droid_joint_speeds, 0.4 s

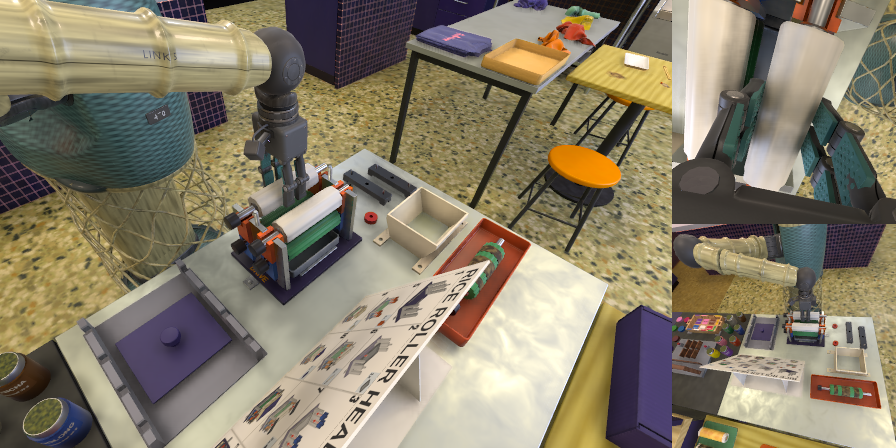R joints 123 34 66 119 -68 -74 -1, 597 -39 1010, 0 0 -100, -98 22 0, 45. Torso joints 582. Base. Camera 914 -418 1432, -32 60 -73, 86 51 5

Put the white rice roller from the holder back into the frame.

[-0.03, -0.01, -0.05, 0.02, -0.05, 0.06, 0.02, 0.69, 0.000, 0.000, 0.000, 0.000]
